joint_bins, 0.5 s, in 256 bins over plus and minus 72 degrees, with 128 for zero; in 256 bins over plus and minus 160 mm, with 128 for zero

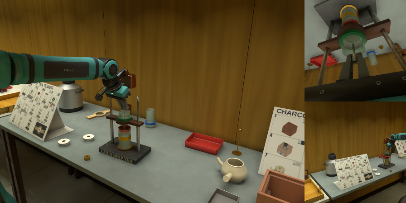R joints 14 -16 114 0 53 0, 578 -130 236, 47 -12 -88, 25 97 0, 12. Base. Camera -334 -632 610, 88 35 -32, 37 -93 1

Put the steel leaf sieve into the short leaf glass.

128 128 128 128 128 128 66 128 128 128
